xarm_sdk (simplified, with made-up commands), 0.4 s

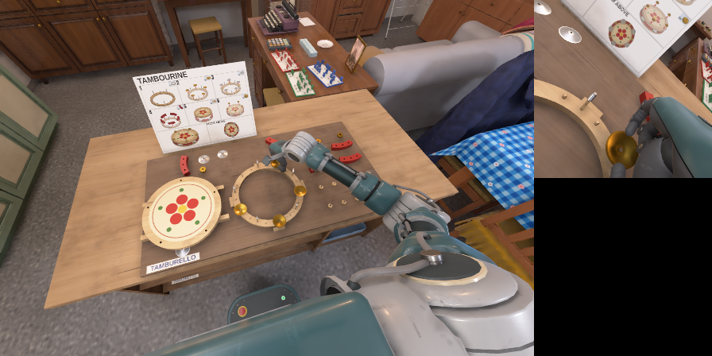R 562 -185 48, 0 0 -100, 99 17 0, 23, tips 16 21 106, 17 73 108, 6 45 63, -10 43 57, -22 41 52. Base. Camera 120 -23 681, 52 -14 -84, -27 -96 0
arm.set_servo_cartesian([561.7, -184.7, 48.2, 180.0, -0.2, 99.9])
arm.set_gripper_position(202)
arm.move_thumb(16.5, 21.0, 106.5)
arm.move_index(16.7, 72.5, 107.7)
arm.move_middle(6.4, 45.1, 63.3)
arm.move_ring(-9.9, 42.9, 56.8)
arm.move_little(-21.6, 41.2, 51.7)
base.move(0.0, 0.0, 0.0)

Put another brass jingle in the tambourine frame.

arm.set_servo_cartesian([560.7, -183.9, 46.4, 180.0, -0.2, 99.9])
arm.set_gripper_position(68)
arm.move_thumb(16.7, 27.5, 104.9)
arm.move_index(17.8, 66.1, 105.4)
arm.move_middle(6.4, 44.9, 63.4)
arm.move_ring(-9.9, 42.9, 55.8)
arm.move_little(-21.3, 41.3, 51.6)
base.move(-0.1, 0.1, 0.0)
